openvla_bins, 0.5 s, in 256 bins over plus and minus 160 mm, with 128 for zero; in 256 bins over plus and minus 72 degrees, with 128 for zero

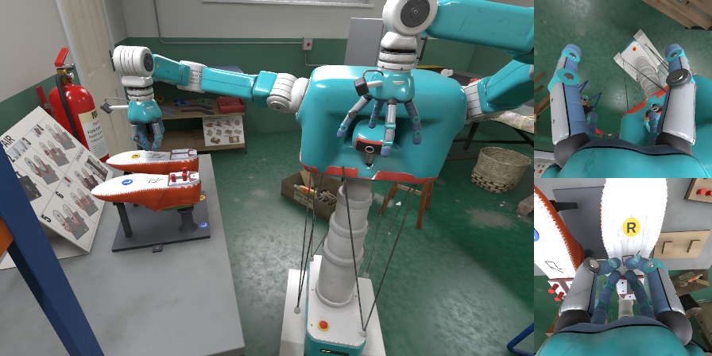R -318 -90 778, -3 86 51, 56 -41 72, 13, tips 0 -13 123, 13 0 123, 0 13 123, -13 0 123. L 223 -84 567, -2 86 51, -99 -10 12, 126, tips 0 73 123, 73 0 123, 0 -73 123, -73 0 123. Base. Camera 535, 2 -86 -51

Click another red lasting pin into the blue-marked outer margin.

62 112 223 128 134 131 28 128 128 128 128 128 128 128 128 128 128 128 128 128 128 128 128 128 128 255 128 128 128 128 128 128 128 128 128 128 128 128 128 128 128
